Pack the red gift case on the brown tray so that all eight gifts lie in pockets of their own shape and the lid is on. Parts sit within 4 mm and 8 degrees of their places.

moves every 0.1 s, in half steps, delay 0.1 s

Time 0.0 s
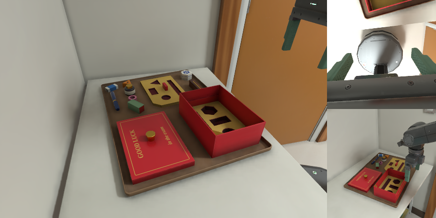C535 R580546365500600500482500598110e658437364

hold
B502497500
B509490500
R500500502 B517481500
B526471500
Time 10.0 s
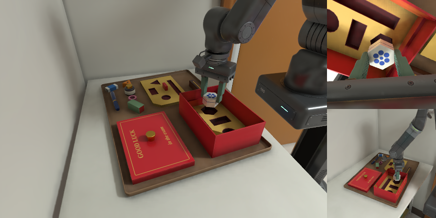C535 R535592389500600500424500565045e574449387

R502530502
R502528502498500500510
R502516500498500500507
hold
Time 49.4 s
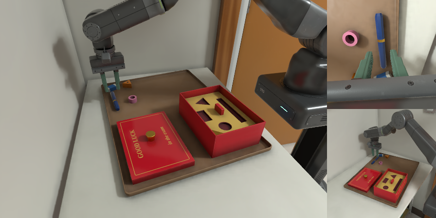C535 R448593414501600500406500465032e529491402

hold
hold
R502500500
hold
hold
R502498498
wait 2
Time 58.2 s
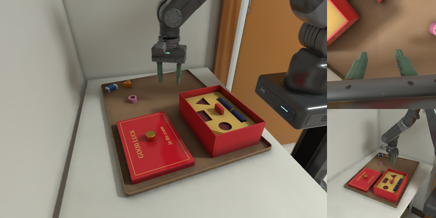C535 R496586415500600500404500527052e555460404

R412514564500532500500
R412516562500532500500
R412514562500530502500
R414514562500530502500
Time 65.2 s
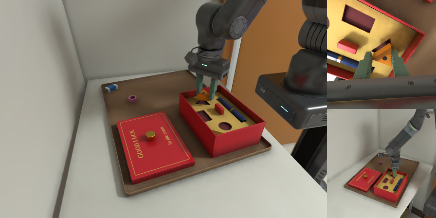C535 R529588388500600500424500564035e577448389

R502522500500500500510
R500510500500500500508
hold
hold
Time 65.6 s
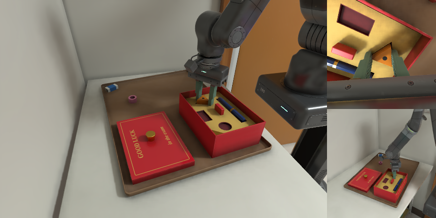C535 R529592387500600500424500564035e572451387

hold
hold
hold
R502500502
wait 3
R502476500
R500454502
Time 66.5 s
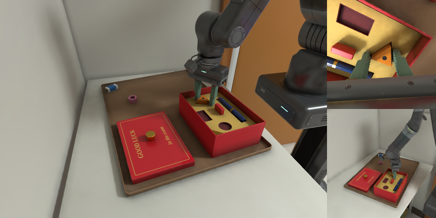C535 R530591388500600500424500564043e574450387

R491450509
R475462516500502500497
R448480530
R423494543500502500500
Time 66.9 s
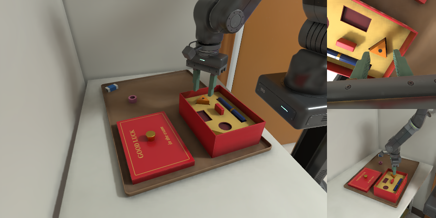C535 R527582389500600500424500565043e578447391

R409502552500504500500
R407506552
R409508552502504502500
R409510552
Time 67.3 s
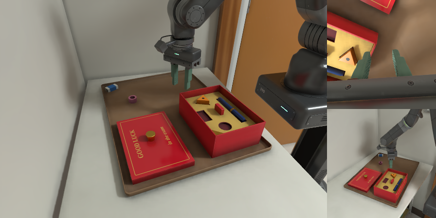C535 R506583401501600500425501567040e563454396

R409512552500504502500
R409512552
R409512552500504502500
R409514552
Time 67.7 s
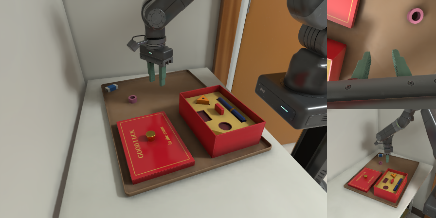C535 R488585411500600500427500568040e553462401

R409514552500504500500
R411514550
R411514550500504502500
R409514550
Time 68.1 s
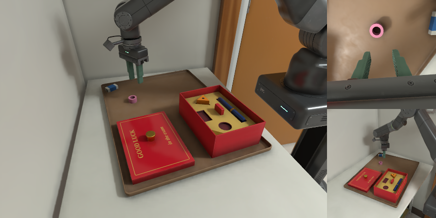C535 R467589423501600500429501570040e540475407

R409516552502504502500
R413516550
R430510539500502502500
R452506527
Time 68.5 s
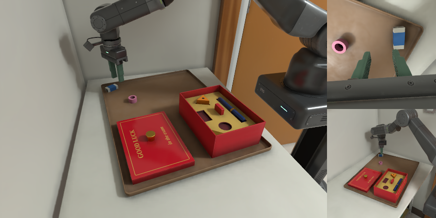C535 R446593435500600500431500572040e526497414

R477500514
R494498502
hold
hold
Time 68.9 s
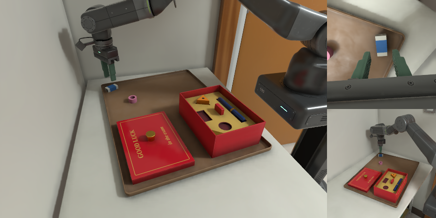C535 R441593438500600500431500572040e525501415

hold
hold
R502498498
hold
R502498498
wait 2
R500522498500502500500
R498544498
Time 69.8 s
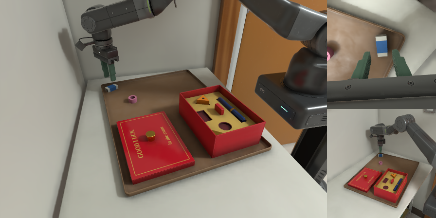C535 R441595438499600500431500573040e524502415

R500552500
R502540500
R502522500
hold
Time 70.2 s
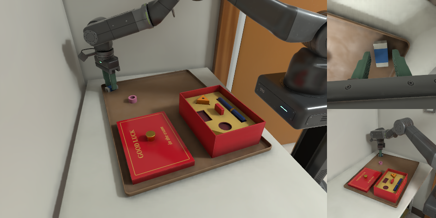C535 R440604438500600500432500573040e522507415

hold
R502496498500500500478
hold
hold
hold
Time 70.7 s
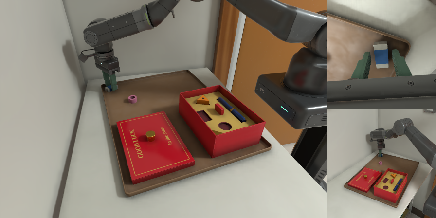C535 R440604438500600500432500573040e522507415

R502498500
hold
hold
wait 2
R502474498500498500500
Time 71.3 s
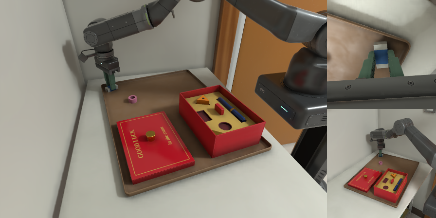C535 R440604438500600500432500573022e522507415

R506448494500494500500
R525430480500484500500
R546428465500476500500
R565438449500470500500
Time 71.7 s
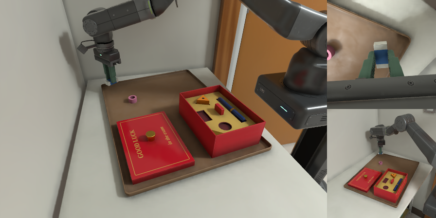C535 R445591434500600500424500565022e527494412

R578454439500468500500
R586468432500468500500
R588474432500468500500
R588480432500470498500
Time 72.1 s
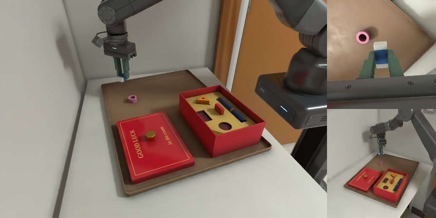C535 R460584421499600500412499547022e537479407

R588484432500470498500
R588488432500468500500
R589490430500468500500
R589492430500468498500
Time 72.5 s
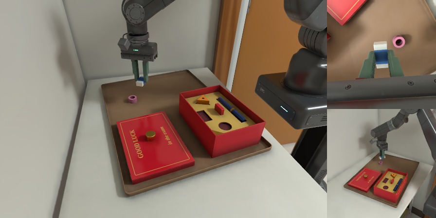C535 R482581404499600500402499522022e553462397

R588494432500468498500
R588496432500470500500
R588498432500470500500
R590498432500468498500
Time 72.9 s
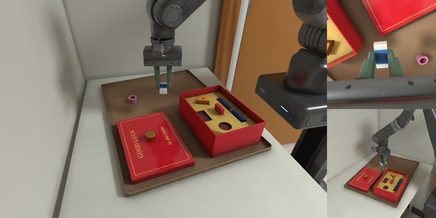C535 R498580391499600500400499501022e562456392

R588498432498468498500
R588498432498468500500
R586500436500470500500
R571498447500476500500
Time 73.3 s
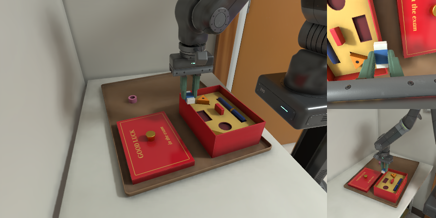C535 R520581374499600500403499474022e577449384

R550498463500482498500
R525500482
R508500495498498500500
hold
